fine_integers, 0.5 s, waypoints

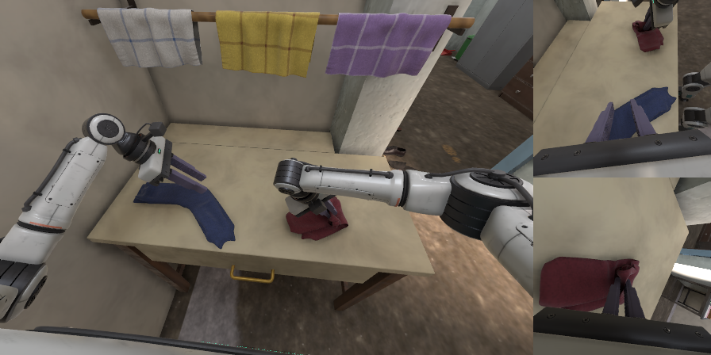R 491 -154 809, 21 -55 -81, 29 -76 59, 10. L 509 240 880, 19 -53 -83, -94 -33 0, 38. Base. Head 6 49. Camera 147 8 1340, 66 7 -75, 10 -100 0
49126,-15422,80880,24796,4626,1551,996,50879,24037,88006,22187,-15677,6865,3814,0,0,0,993,8502

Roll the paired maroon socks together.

49167,-15661,80925,24907,4679,1517,2495,50933,24045,87979,22187,-15675,6858,3814,41,0,0,994,8493
